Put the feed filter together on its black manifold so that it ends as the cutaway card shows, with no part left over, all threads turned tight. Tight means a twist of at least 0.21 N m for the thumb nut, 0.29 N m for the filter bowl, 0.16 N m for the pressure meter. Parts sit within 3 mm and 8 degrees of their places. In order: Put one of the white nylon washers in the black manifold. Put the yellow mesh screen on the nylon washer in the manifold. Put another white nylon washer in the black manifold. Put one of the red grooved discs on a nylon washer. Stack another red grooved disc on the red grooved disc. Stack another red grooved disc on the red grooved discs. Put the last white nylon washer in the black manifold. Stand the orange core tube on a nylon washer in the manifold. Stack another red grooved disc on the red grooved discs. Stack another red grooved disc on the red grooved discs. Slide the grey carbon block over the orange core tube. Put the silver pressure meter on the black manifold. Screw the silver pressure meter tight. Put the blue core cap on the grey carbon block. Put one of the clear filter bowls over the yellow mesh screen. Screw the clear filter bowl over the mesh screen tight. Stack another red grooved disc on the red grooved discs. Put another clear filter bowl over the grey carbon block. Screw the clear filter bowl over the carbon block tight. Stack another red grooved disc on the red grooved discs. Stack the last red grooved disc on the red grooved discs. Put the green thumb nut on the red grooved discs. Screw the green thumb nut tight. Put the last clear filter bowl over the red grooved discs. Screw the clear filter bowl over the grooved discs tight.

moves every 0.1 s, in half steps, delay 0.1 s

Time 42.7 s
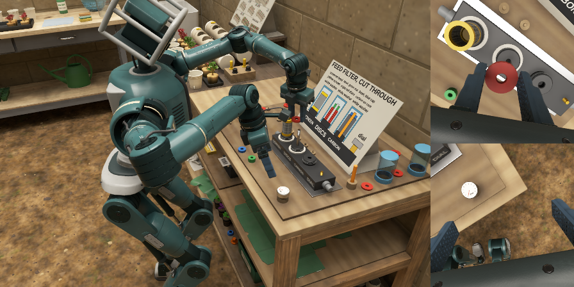C534 R530650450534594498497499400110e463604393 L566664527513599512566501425037e518608583

hold
hold
hold
L499508502
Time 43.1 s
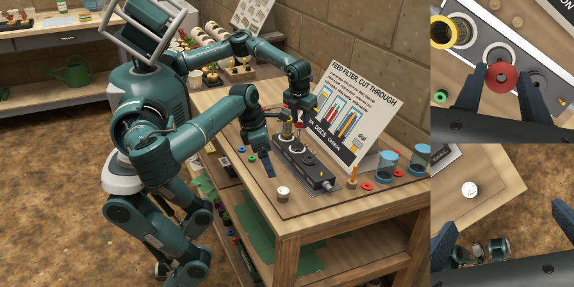C534 R530650450534594498497499400110e463604393 L567666526513598511566500425037e518609583

L499514502
L500518500
L500518500
L500520500500502500500
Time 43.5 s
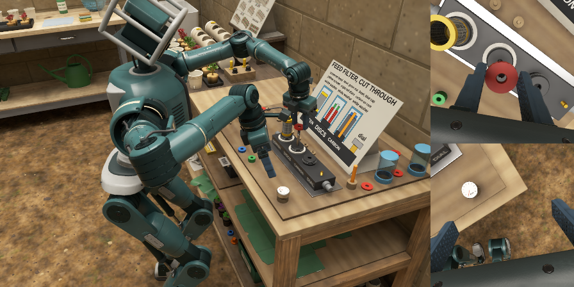C534 R530650450534594498497499400110e463604393 L567669527513598511566500425037e519610583

L500522500
L500532500
L500544500
L500550500
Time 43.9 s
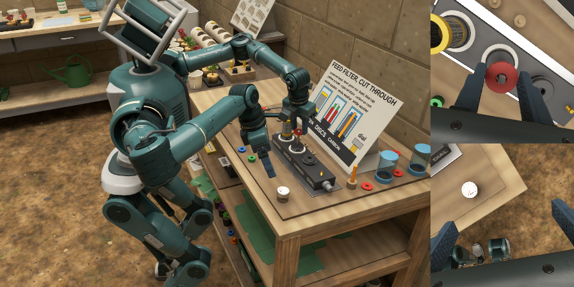C534 R530650450534594498497499400110e463604393 L567676527513598511566500425037e519613583

L500546500
L498542499
L498534499
L500526500
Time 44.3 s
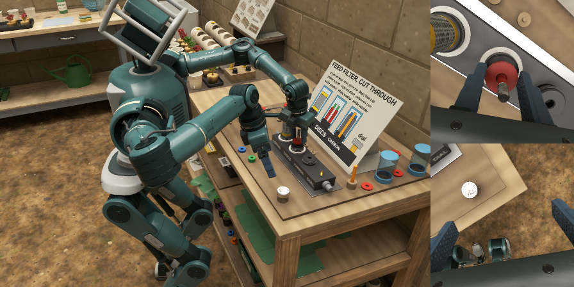C534 R530650450534594498497499400110e463604393 L567685527513598512566500425037e520618583

L500518500
L500510500
hold
hold
L500504500500500500512
